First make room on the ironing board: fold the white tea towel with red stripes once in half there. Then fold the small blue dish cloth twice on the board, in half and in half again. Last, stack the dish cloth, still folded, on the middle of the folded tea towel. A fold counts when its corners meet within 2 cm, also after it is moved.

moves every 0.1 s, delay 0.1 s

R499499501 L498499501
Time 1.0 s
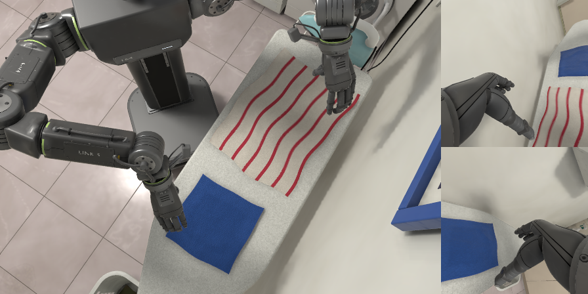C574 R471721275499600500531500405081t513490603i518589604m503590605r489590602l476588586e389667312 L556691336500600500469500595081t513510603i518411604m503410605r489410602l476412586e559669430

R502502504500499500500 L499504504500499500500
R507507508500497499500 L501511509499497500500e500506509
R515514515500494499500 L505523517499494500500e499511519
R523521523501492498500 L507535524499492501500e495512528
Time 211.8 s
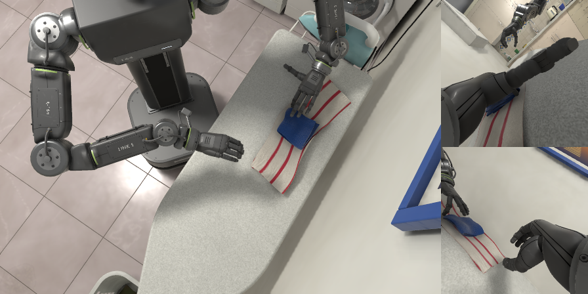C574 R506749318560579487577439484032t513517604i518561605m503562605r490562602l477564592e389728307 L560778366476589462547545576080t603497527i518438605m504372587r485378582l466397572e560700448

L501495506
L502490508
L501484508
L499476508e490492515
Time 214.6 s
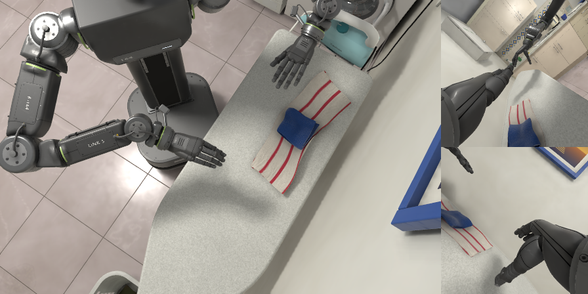C574 R487739311554582480577442472081t512490603i518588605m503590606r489590602l477585587e372717307 L543737371476589462547545576024t546413562i522380582m504373588r485378582l466397572e541681467

R484492496e487491502
R492496498e494495501 L497497500t499499500
Re499501501 Lt501500500
Lt500499500
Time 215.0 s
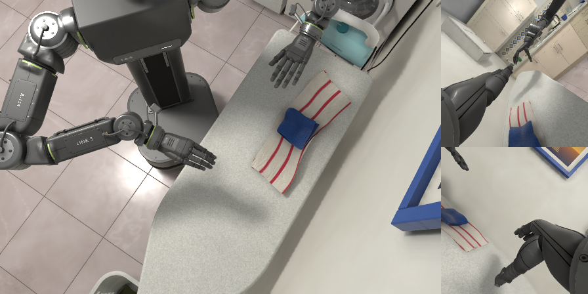C574 R483737310553582479576442470081t512490603i518588605m503590605r489590602l477585587e368715308 L543736371476589462547545576023t546413562i522380582m504373589r485378582l466397572e541680468

hold
hold
hold
hold
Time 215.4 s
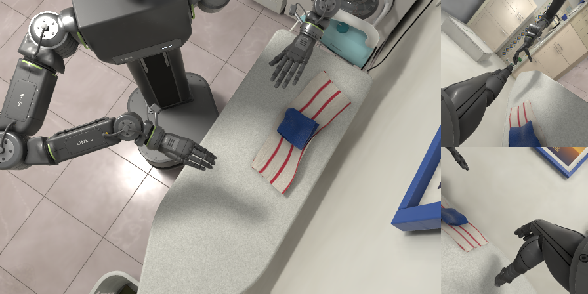C574 R483737310553582479576443470081t512490603i518588605m503590605r489590602l477585587e368716308 L543736371476589462547545576023t546412562i522380582m504373589r485378582l466397572e541680468

Lt501501500
hold
hold
hold
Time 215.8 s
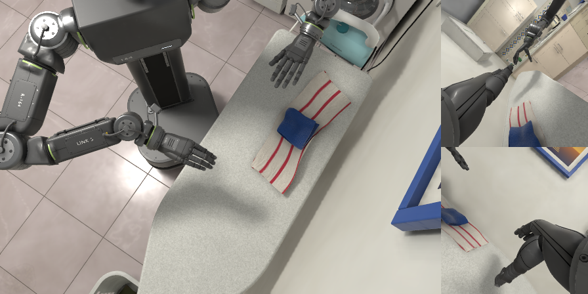C574 R483737310553582479576443470081t512490603i518588605m503590605r489590602l477585587e368716308 L543736371476589462547545576024t547413562i522380582m504373589r485378582l466397572e541680468

Lt500500501
hold
hold
hold
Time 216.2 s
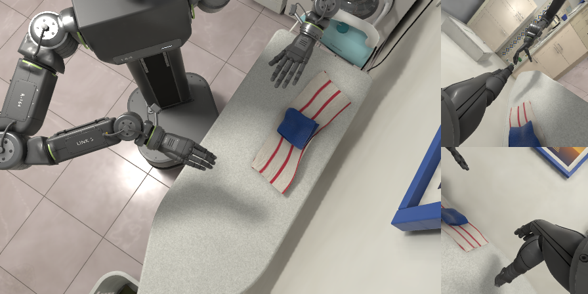C574 R483737310553582479576443470081t512490603i518588605m503590605r489590602l477585587e368716308 L543736371476589462547545576024t547413563i522380582m504373589r485378582l466397572e541680468

hold
hold
hold
hold
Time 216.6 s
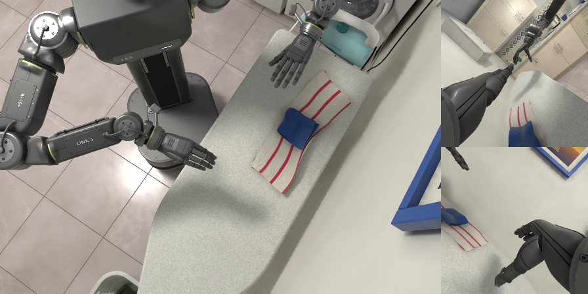C574 R483737310553582479576443470081t512490603i518588605m503590605r489590602l477585587e368716308 L543736371476589462547545576024t547413563i522380582m504373589r485378582l466397572e541680468

done
